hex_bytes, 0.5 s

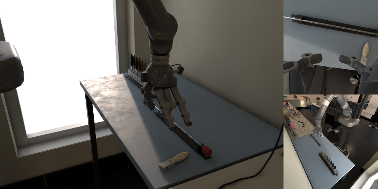R 45 412 792, -5 100 -2, 52 1 -85, 43, tips 0 -34 158, 30 125 156, 0 32 160, -30 125 157. Camera 500, -1 40 92, 100 2 0

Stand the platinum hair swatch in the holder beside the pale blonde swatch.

63CD1E93F6B540F750B73800800800800800800800800800800800800
